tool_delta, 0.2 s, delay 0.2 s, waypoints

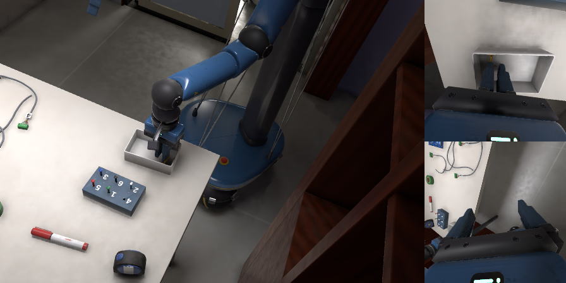R -253 682 1017, -32 87 -39, -17 35 92, 94. L 3 846 609, 2 100 -6, -90 4 42, 12. Camera 884, 13 78 62, 99 -17 0

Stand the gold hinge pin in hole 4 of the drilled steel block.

R500500500 L512487515497491493500
